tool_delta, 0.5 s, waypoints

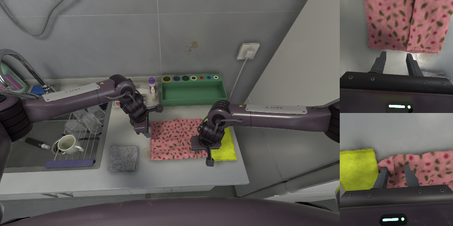R 139 692 269, -1 100 8, -100 0 -6, 36. L -99 661 351, 17 98 1, 6 0 -100, 45. Base. Camera 721, 0 83 56, 100 0 0

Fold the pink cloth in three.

R481493473500500475506 L500500500 B500500500
